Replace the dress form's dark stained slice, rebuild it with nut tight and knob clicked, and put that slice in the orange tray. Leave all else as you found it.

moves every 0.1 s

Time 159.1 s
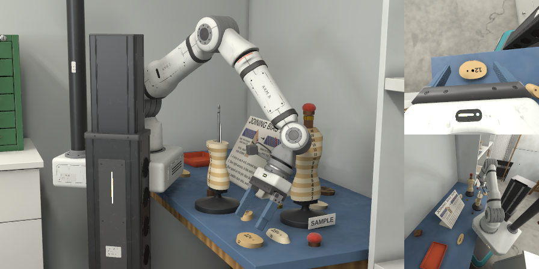C509 R528609587450585481465500594102e510496648

R501502500
R501511500
R500522501
R500524501
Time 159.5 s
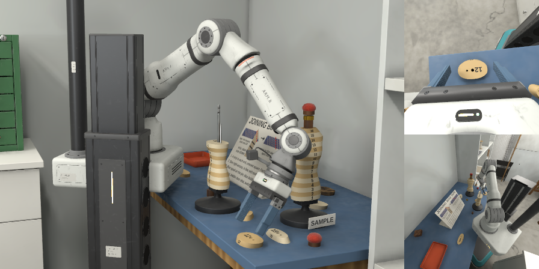C509 R528612587450585481465500594102e511499647

R500520500
R500511500
hold
hold
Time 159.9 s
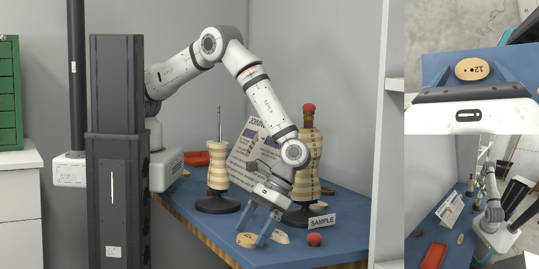C509 R528620588450585481465500594102e512502645

R500499500500500500460
R500500500500500500460
R500500500500500500460
R500500500500500500460
